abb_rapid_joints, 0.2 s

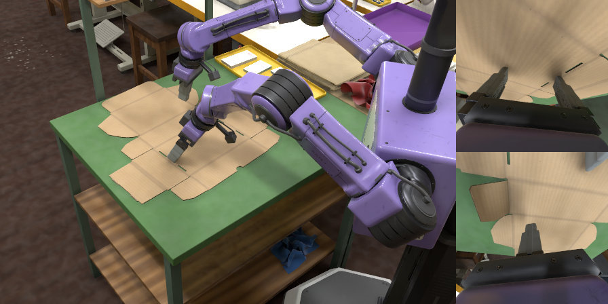R joints 117 30 48 71 -46 -77 64, 654 -251 66, 20 -5 -98, 19 98 -1, 0. L joints 124 -15 37 77 -53 -40 76, 598 -77 20, 48 -10 -87, 20 98 0, 94. Torso joints 594. Base. Camera 227 894 884, 18 -74 -65, -96 -26 3
T_ROB_R: MoveAbsJ [116.6,30.0,48.4,71.3,-45.6,-76.5,63.6], vmax, fine, tool0;
T_ROB_R: g_MoveTo 0.0;
T_ROB_L: MoveAbsJ [124.1,-14.9,36.8,76.8,-52.5,-39.9,75.9], vmax, fine, tool0;
T_ROB_L: g_MoveTo 93.8;
Set_torso [594.3];
Set_base [0.0,0.0,0.0];

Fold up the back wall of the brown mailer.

T_ROB_R: MoveAbsJ [116.5,30.0,48.4,71.1,-45.5,-76.6,63.5], vmax, fine, tool0;
T_ROB_L: MoveAbsJ [123.6,-15.0,36.8,76.3,-52.2,-40.1,75.7], vmax, fine, tool0;
T_ROB_L: g_MoveTo 94.0;
Set_base [0.1,0.0,0.0];
